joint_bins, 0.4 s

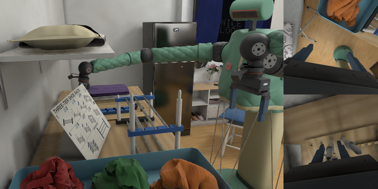R joints 85 35 -88 62 -101 74 -149, 1051 -334 112, 24 -1 -97, -5 -100 0, 42. L joints 14 111 -12 123 108 -82 34, 529 562 306, 0 0 -100, 13 -99 0, 110. Torso joints 621. Base. Camera 1060 1151 590, -27 -92 -30, -96 28 -1

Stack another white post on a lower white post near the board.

128 129 128 129 127 127 131 4 128 128 128 128 128 128 128 255 128 128 128 128
